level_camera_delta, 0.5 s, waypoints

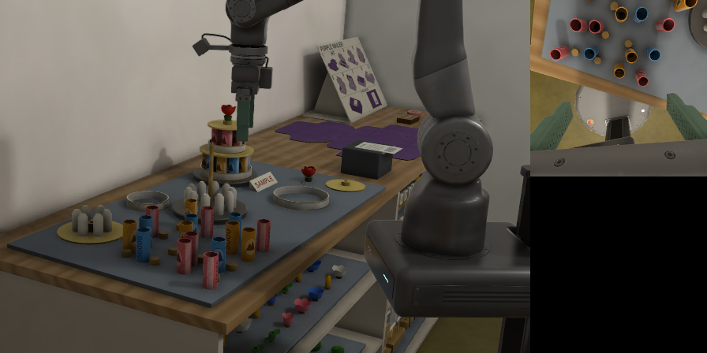R -20 324 1427, 0 100 0, 6 0 100, 104. Base. Camera 595, 1 28 96, 100 -5 0

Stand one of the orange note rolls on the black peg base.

R514636500500542500430
